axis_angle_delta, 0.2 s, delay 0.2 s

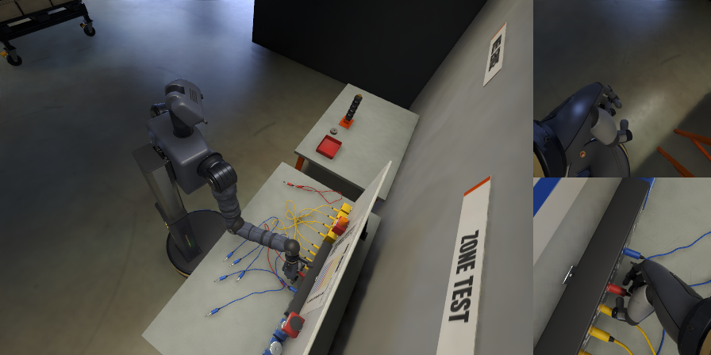R 186 -690 54, 53 -28 -80, -84 -25 -47, 14, tips 18 26 107, 17 68 108, 7 44 74, -10 40 65, -21 39 59. L 363 375 139, 44 -42 -79, -9 -90 43, 14, tips 17 -27 107, 17 -67 108, 6 -44 74, -10 -40 66, -21 -39 59. Base. Camera -245 -712 1311, 45 36 -82, 74 -66 11

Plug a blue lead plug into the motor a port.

right position: -1.9 1.5 2.9; gripper: 1.4; thumb: 0.0 -0.1 0.0; index: 0.0 0.0 0.0; middle: 0.0 0.0 0.0; ring: 0.0 0.1 0.0; little: 0.0 0.0 0.0
left position: 0.0 0.0 0.0; gripper: 1.4; thumb: 0.0 0.0 -0.1; index: 0.0 0.0 0.1; middle: 0.0 0.0 0.0; ring: 0.0 0.0 0.0; little: 0.0 0.0 -0.1
base: 0.0 0.0 0.0
